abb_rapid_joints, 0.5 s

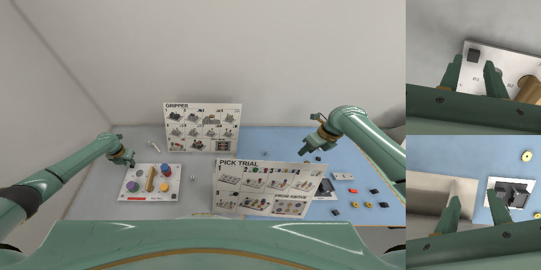R joints 20 57 -21 93 97 -114 34, 397 -453 218, -1 0 -100, 30 -95 -1, 42. L joints 27 45 -46 72 77 -83 40, 412 397 63, 0 0 -100, -1 -100 0, 35. Torso joints 510. Base. Head 0 53. Camera 97 1 737, 60 0 -80, 0 -100 0
T_ROB_R: MoveAbsJ [20.3,57.2,-21.1,92.9,97.0,-113.5,33.5], vmax, fine, tool0;
T_ROB_R: g_MoveTo 42.4;
T_ROB_L: MoveAbsJ [27.4,45.0,-45.8,71.9,77.1,-82.9,39.8], vmax, fine, tool0;
T_ROB_L: g_MoveTo 34.6;
Set_torso [510.1];
Set_base [0.0,0.0,0.0];
Set_head [0.1,53.1];

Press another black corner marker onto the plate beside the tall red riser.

T_ROB_R: MoveAbsJ [11.0,61.5,-12.9,79.4,95.2,-105.4,13.0], vmax, fine, tool0;
T_ROB_L: MoveAbsJ [27.7,47.4,-45.5,76.5,79.4,-86.4,43.0], vmax, fine, tool0;
Set_head [0.2,53.0];
